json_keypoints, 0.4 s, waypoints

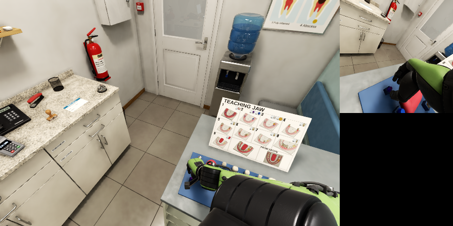R 298 -365 77, 0 -1 -100, 86 -52 1, 26, tips 15 26 124, 24 67 125, 6 67 125, -10 40 66. Base. Head -42 42. Camera 111 -55 781, 55 -50 -67, -67 -74 0
{"arm": {"points": [297.5, -364.0, 197.2, 278.0, -353.1, 77.0, 317.3, -376.8, 77.3], "thumb": [15.0, 26.2, 124.0], "index": [23.6, 67.0, 125.3], "middle": [6.0, 67.1, 125.0], "ring": [-9.9, 40.3, 66.4]}, "base": [0.0, 0.0, 0.000], "head": [-0.732, 0.732]}

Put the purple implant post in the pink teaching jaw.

{"arm": {"points": [298.5, -367.3, 166.3, 279.2, -353.1, 46.5, 318.7, -376.7, 46.2], "thumb": [15.1, 25.9, 124.0], "index": [23.4, 66.5, 125.3], "middle": [6.0, 67.5, 125.0], "ring": [-9.9, 40.3, 66.5]}, "base": [0.2, 0.0, 0.000]}
